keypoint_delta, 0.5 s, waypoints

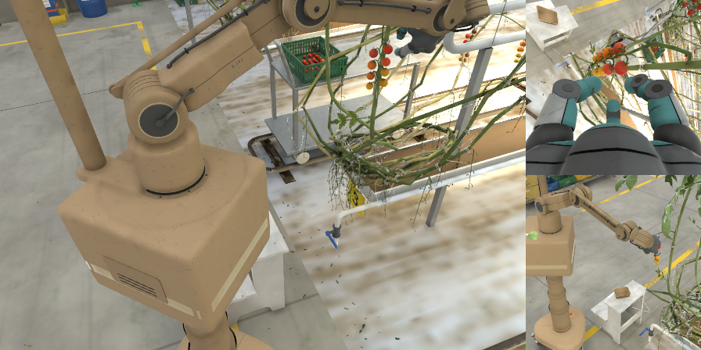R 382 462 1095, -40 66 64, 63 -31 71, 36, tips 0 -29 120, 24 14 119, -24 14 119. Camera 1874, -4 65 76, 100 6 0

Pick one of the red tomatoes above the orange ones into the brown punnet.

R476530548498500501504495506t500500500i500500500m500500500
